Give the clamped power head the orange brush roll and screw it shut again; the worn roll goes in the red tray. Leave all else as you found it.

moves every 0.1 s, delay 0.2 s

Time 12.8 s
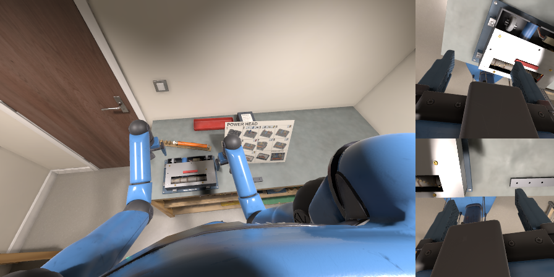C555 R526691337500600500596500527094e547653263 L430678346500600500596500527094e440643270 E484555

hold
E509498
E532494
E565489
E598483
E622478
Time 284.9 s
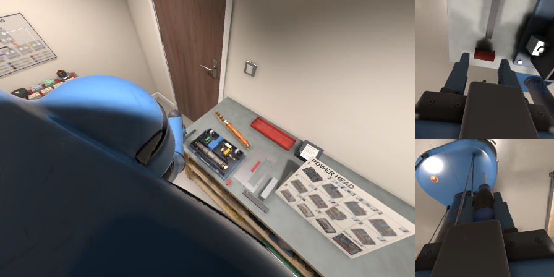C556 R559735214500600500566500425030e508635168 L454716395500600500573500431049e465645316 E544556

hold
L500479501500500500497
L502459501500502500500
L508463498500506500500
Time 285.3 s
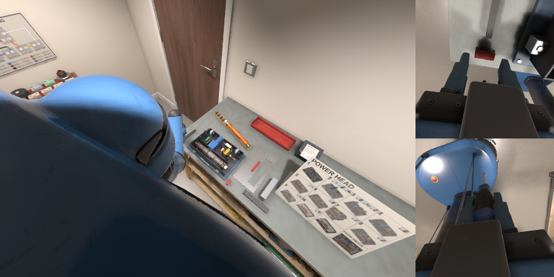C556 R559735213500600500566500425030e508635167 L454713395500600500573500431049e465645316 E544556

L515477494499510500500
L520488493499514500500
L522494492500516500500
L523497492500517500500
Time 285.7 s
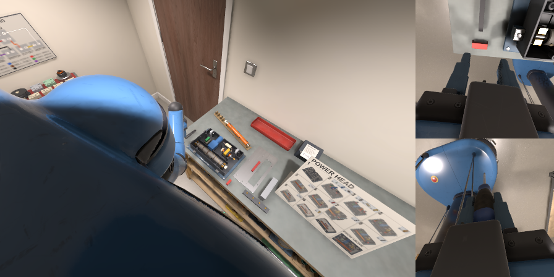C556 R559735214500600500566500425030e508635168 L460701393500600500562500421046e467646314 E544556

L523499491500517500500
L523500490500517499500
L523500489500518499500
L523500489500518500500
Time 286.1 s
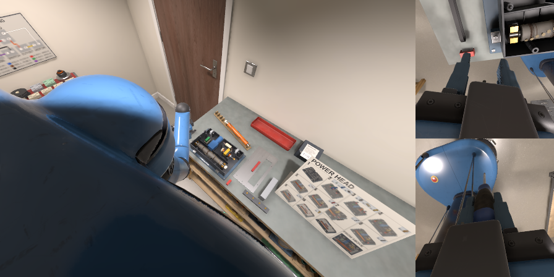C556 R559735214500600500566500425030e508635167 L470700389500600500539500408046e470648309 E544556

L523500489500518500500
L522501488499518500500
L521500487499518500500
L520500486500518500500
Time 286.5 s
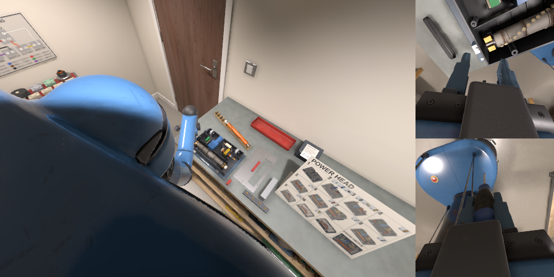C556 R559735214500600500566500425030e508635168 L480700384500600500512500401046e472649305 E544556

L520500486500518500500
L519499486500518499500
L519499485500518499500
L518499485500518500500
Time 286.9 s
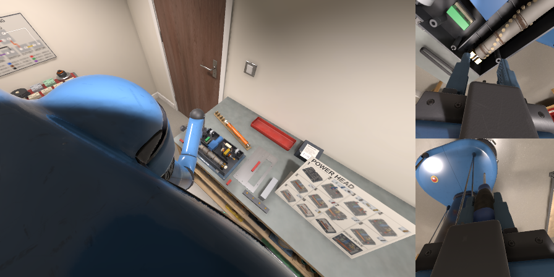C556 R559735214500600500566500425030e508635168 L489700378500600500484500401046e474650300 E544556

L518500485500518500500
L517500484500518500500
L516499484500518500500
L515500484500518500500
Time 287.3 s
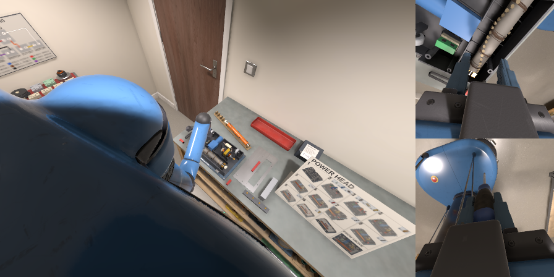C556 R559735214500600500566500425030e508635167 L497700371500600500458500409046e475651295 E544556

L514501485500517499500
L512507486499515499500
L510514488499512500500
L506523493500507500500
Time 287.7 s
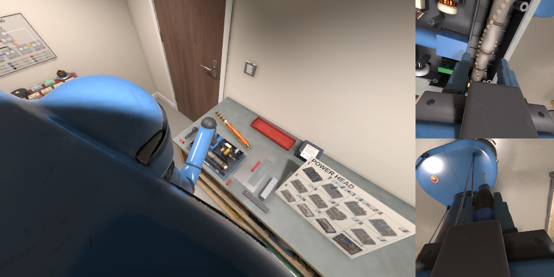C556 R559735214500600500566500425030e508635168 L503701365500600500436500423046e475652291 E544556

L502528498
L500525500
L499519500
L500511500
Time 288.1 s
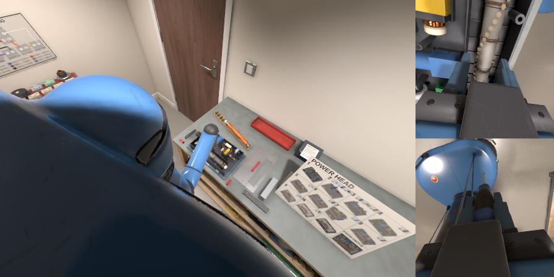C556 R559735214500600500566500425030e508635168 L504712363500600500431500428046e474652289 E544556

L500503500
hold
L500499500500500500460
L500500500500500500460
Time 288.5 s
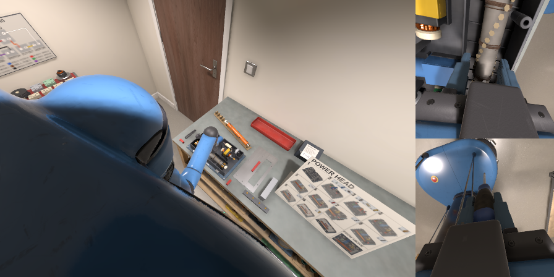C556 R559735214500600500566500425030e508635168 L504715363500600500431500427046e474652289 E544556

L500500500500500500460
hold
L500500500500500500460
L500500500500500500490
L500500500500500500490
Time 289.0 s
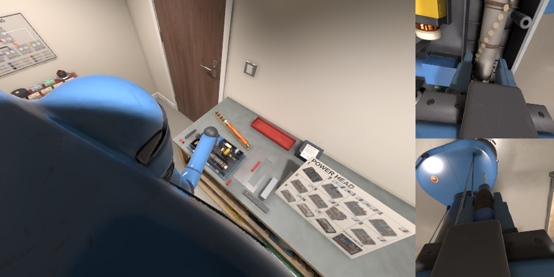C556 R559735214500600500566500425030e508635168 L504715363500600500431500427040e474652289 E544556

L500500500500500500490
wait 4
L500494500
L500487500
L500479500
L500473500
L500470500
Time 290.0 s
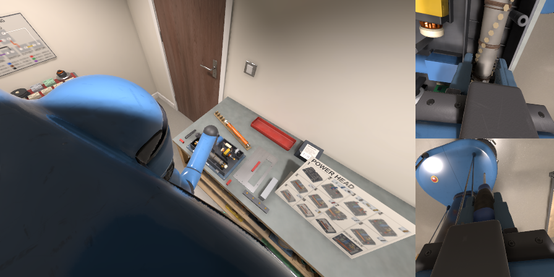C556 R559735213500600500566500425030e508635167 L504710363500600500431500427040e474652288 E544556

L500471500
L500482500
hold
hold
